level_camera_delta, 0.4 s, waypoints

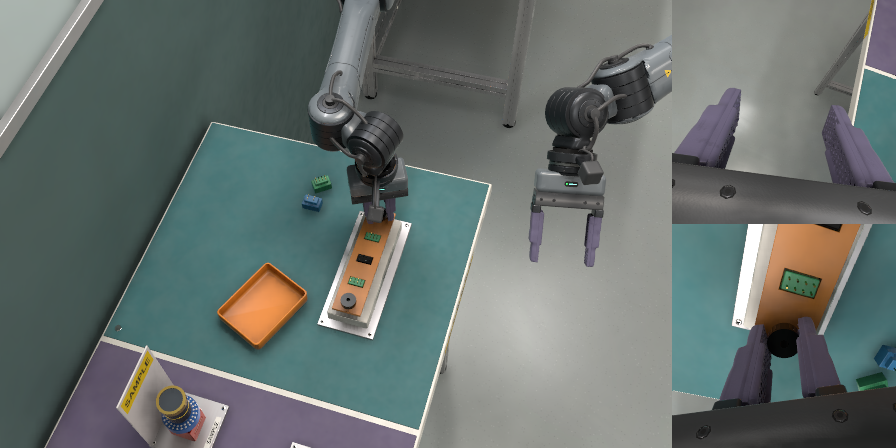R -20 1231 787, 0 100 0, -99 0 -14, 25. L 248 1085 606, -11 66 -75, -99 0 14, 68. Base. Camera 1302, -7 85 53, 100 8 0

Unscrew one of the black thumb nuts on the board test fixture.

R500499501500517500515 L500500500 B500500500
